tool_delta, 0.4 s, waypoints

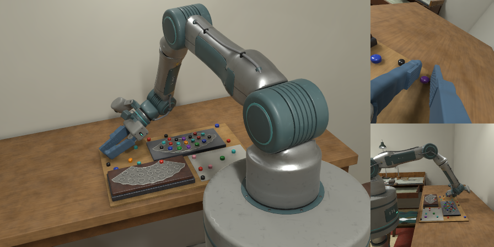R -320 725 1220, -79 50 -37, -48 -12 87, 22. Base. Camera 755, -4 47 88, 100 8 0

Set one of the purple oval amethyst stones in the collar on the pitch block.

R495500503500500500500 B500500500
